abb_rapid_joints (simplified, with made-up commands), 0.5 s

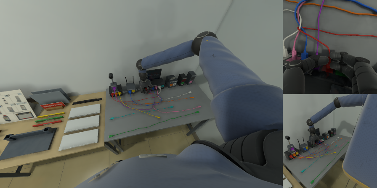R joints 90 28 -121 90 -68 -8 58, 803 -225 824, 7 -19 -98, -8 98 -20, 2, tips 0 -15 158, 15 8 159, -15 10 161. Torso joints 804. Base. Head -12 50. Camera 130 -22 1615, 63 -13 -77, -21 -98 0
MoveAbsJ [90.5,27.6,-120.8,90.0,-67.6,-8.4,58.3], v10, fine, tool0;
g_MoveTo 1.6;
Set_thumb [0.0,-14.8,157.9];
Set_index [15.2,8.2,159.3];
Set_middle [-15.2,10.4,160.7];
Set_torso [803.6];
Set_base [0.0,0.0,0.0];
Set_head [-12.1,50.1];

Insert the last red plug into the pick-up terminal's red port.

MoveAbsJ [90.5,27.0,-120.6,88.3,-67.5,-7.8,57.3], v20, fine, tool0;
g_MoveTo 0.0;
Set_thumb [0.0,5.2,144.9];
Set_index [15.2,-8.8,149.2];
Set_middle [-15.2,-8.6,148.7];
Set_base [0.2,0.0,0.0];
